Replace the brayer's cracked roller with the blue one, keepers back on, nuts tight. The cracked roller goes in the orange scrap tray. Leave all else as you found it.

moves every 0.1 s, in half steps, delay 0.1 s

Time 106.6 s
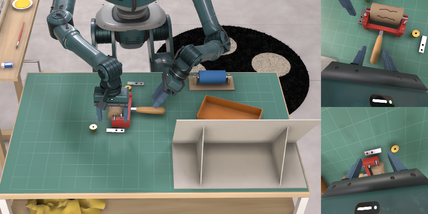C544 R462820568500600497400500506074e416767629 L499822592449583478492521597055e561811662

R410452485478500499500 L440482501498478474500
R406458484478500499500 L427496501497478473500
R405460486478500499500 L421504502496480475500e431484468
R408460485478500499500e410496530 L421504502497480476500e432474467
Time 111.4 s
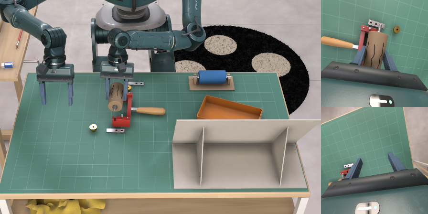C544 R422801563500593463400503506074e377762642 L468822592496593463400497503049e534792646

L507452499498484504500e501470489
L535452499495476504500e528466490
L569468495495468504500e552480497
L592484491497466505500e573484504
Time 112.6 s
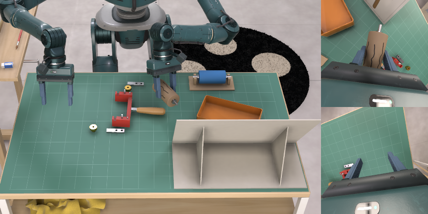C544 R422801563500593463400503506074e377762642 L517813587511590458418484444049e569788654

L604498494495468504500
L605498492497466505500
L605498492497466505500
L604498494494468506500
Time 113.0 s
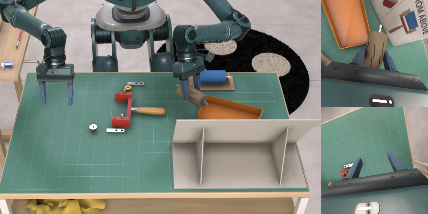C544 R422801563500593463400503506074e377762642 L536813585517590459433480429049e577788659

L604500494494468506500
L604500494497468505500
L595502493497468505500
L564518496495474504500
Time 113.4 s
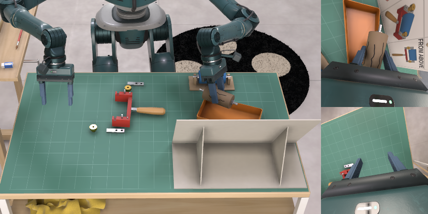C544 R422801563500593463400503506074e377762642 L561813583523589462455475414049e587788666

L530532499496480503500
L509526500498488499500
L500508500500496500500
hold
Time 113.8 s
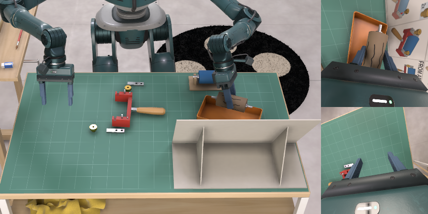C544 R422801563500593463400503506074e377762642 L568818583527589463467472410049e587790667

hold
hold
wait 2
L491516509
L481536514
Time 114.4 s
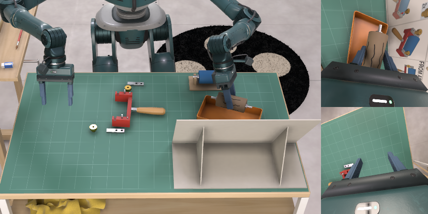C544 R422801563500593463400503506074e377762642 L568818583526589463467472410049e587790667

L481544514
L487538511
L493534505
L498534504
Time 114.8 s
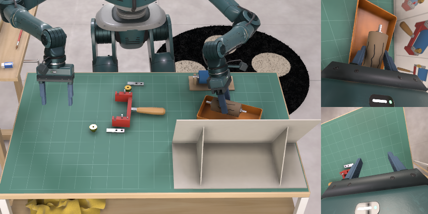C544 R422801563500593463400503506074e377762642 L564827586526589463467472410049e587794669

L500532500
L500530500
L498516499
L500506500500500500511
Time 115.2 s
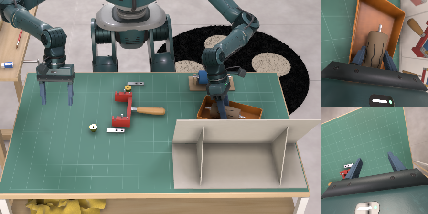C544 R422801563500593463400502506074e377762642 L564834586526589463467472410049e587797671

hold
L499500502
hold
hold
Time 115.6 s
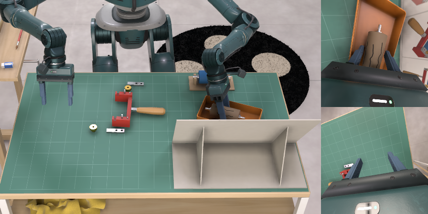C544 R422801563500593463400503506074e377762642 L564834586526589463467472410060e587797671

hold
L500478500501498503500
L499452502501494507500
L497428505500490512500
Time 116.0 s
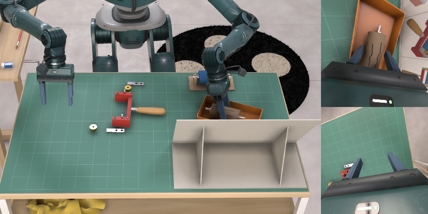C544 R422801563500593463400503506074e377762642 L564829586525590464469472409060e587795670

L496420516502488513506
L490440547503488515500
L484468578503486515500
L482492595504486514500
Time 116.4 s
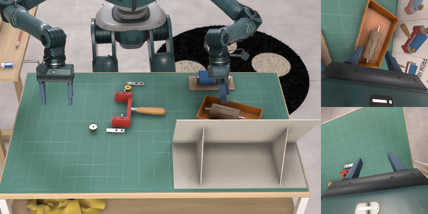C544 R421801563500593463400503506074e377762642 L562817595518593467481471406066e591792672

L480502599504488514500e541496557
L479506600504488514500e544490561
L481506601504488514500
L481506597504488514500
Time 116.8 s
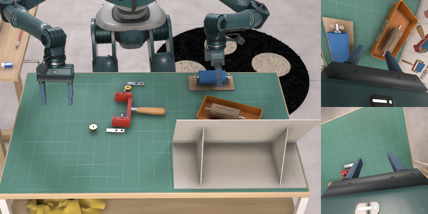C544 R421801563500593463400503506074e377762642 L558817616512595470493471405066e599792685

L480506590504488514500
L484506571503492511500
L490504551503494506500
L494502527503496504500
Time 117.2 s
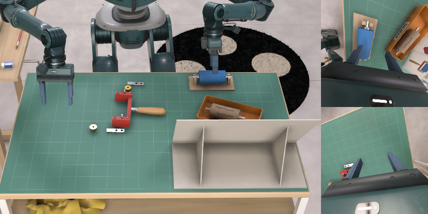C544 R422801563500593463400503506074e377762642 L555818632507596472501472404066e604790695

hold
hold
L500502500
hold
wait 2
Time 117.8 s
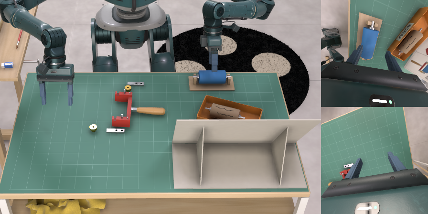C544 R422801563500593463400503506074e377762642 L555818633507596473502473404066e604790695

L499518502
L501536503
L502548505500502500500
L502550505
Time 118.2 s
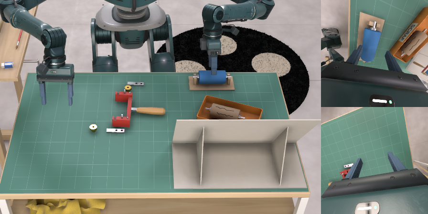C544 R422801563500593463400503506074e377762642 L555824633506596473502473404066e605792698

L500542504
L501532503
L500524500
L500522500
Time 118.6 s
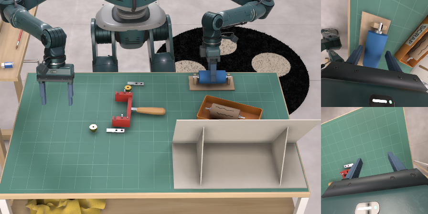C544 R422801563500593463400503506074e377762642 L555832634506596473501473404066e605793701

hold
L500504500
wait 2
L500500500502500501460
L500500500502500501460
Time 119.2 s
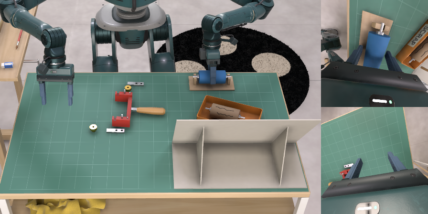C544 R422801563500593463400503506074e377762642 L555834634506596473501473404066e605794701

L500500500500500500460
L500500500500500500460
L500500500500500500490
L500500500500500500490
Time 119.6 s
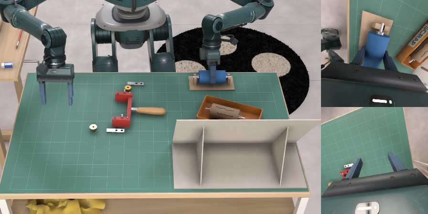C544 R422801563500593463400503506074e377762642 L555834634506596473501473404049e605794701

L500498500500500500490
L500496500
L500490500
L500480500
L500472500
L500462500
